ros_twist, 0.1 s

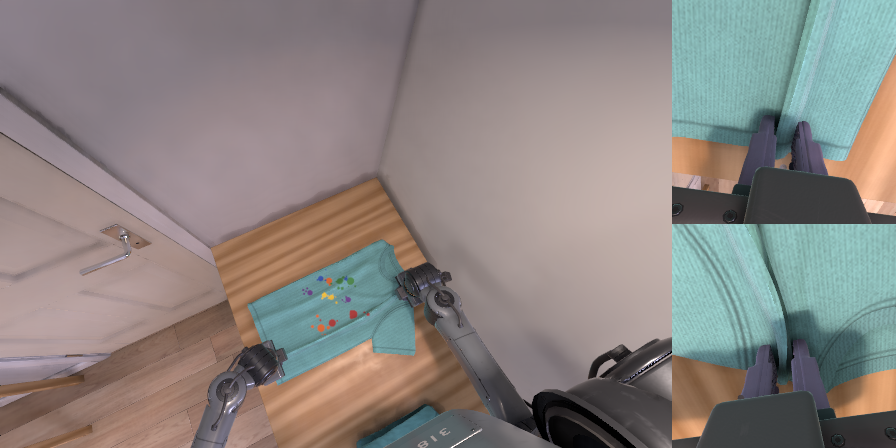R 247 -275 14, 0 0 -100, 100 0 0, 18. L 241 152 15, 0 0 -100, -100 0 0, 18. Base. Camera 210 -24 959, 33 -16 -93, -43 -90 0

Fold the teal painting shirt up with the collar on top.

right_twist: {linear: {x: 0.008, y: 0.000, z: -0.005}, angular: {x: 0.00, y: 0.00, z: 0.00}}
right_gripper: {position: 0.016}
left_twist: {linear: {x: 0.010, y: 0.004, z: 0.004}, angular: {x: 0.00, y: 0.00, z: 0.00}}
left_gripper: {position: 0.016}
cmd_vel: {linear: {x: 0.000, y: 0.000}, angular: {z: 0.00}}
